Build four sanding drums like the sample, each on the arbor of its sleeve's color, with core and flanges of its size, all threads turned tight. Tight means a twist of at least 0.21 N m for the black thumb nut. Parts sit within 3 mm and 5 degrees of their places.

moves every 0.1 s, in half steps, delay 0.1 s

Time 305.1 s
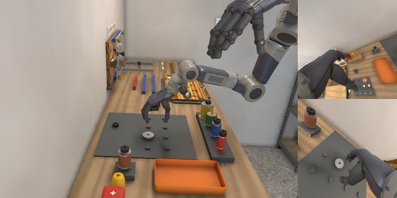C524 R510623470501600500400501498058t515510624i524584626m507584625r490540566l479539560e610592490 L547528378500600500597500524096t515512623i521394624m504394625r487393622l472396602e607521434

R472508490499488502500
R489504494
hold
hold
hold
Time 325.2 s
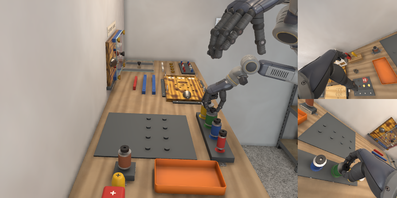C524 R573617488499600500403499525021t515528624i524565625m507565625r490543556l478542551e674582470 L547528378500600500597500524096t515512623i521394624m504394625r487393622l472396602e606521434

R503500497500574500500t502513497m499494498
R501500498502576501500t502514496i499493498
R501500498502552501500
R503498500t503513496
hold
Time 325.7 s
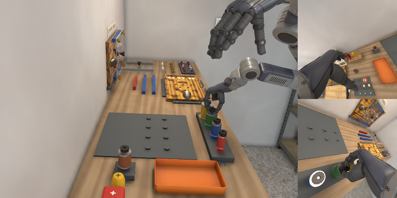C524 R573617488499600500431499573021t514529624i524564625m506565625r490543556l478542551e668585469 L547528378500600500597500524096t515512623i521394624m504394625r487393622l472396602e606521434

hold
R498500506t502508499i499496499m500496499
R492498509t500501500i500499500m500499500
R491498511t499500500i500502500m500502500
R494500511t500500499i500504500m500505500
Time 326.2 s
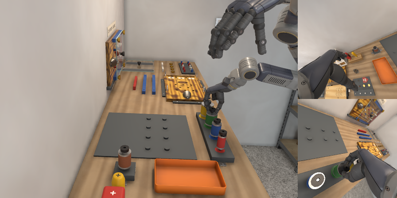C524 R572617488499600500432500573023t514526625i524563625m506563625r490543556l478542551e667586469 L548528378500600500597500524096t515512623i521394624m504394625r487393622l472396602e606521434

R494500511t500501499i500506500m500506500
R495500509t501498499i500508500m500508500r500499502l500499501
Ri500507500r500497503l500498504
Rt502501499m500504500r500498506l501497504
Rt502503499r500500504l501499505
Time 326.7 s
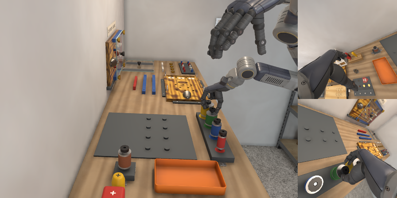C524 R571617490499600500432500574041t514516624i524572625m506573625r490541558l478541552e666587470 L548528378500600500597500524096t515512623i521394624m504394625r487393622l472396602e606521434

Rr500500503
R497500500t501505500r500500502l500500503
R481498498t501506500r500500502
R466498498500500500500r500500502l500500502
R463500511t501508500r500500502
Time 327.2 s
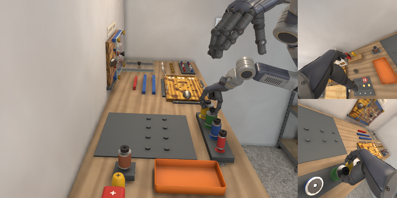C524 R569617490499600500432499574044t515514624i524574625m506574625r490541563l478539558e664588470 L548528378500600500597500524096t515512623i521394624m504394625r487393622l472396602e606521434

R470500527t501510500r500500502l501500501
R490498538t499510499
R510498542t497508499
R530498530500500500500
R541498513t498499500
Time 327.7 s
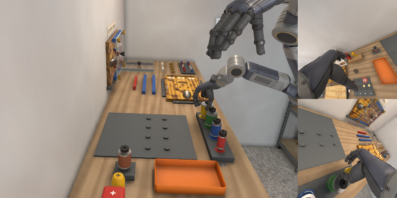C524 R564617496500600500432500574035t517524624i524574625m506574625r490541566l479539559e657591471 L547528378500600500597500524096t515512623i521394624m504394625r487393622l472396602e606521434

R539500490t499495501
R530500473t500494501
R512500460e518494520
R494500457t502493500e496508530
R474500466t505495500
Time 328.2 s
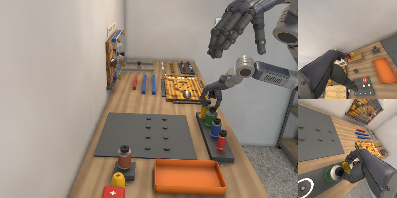C524 R572617494500600500433500574037t511522624i524574625m506574625r490541566l479539559e666587469 L548528378500600500597500524096t515512623i521394624m504394625r487393622l472396602e606521434

R461500481t508498500
R459498503t509503500
R465498523t507508500
R487498538t503510500
R510498542t499509500
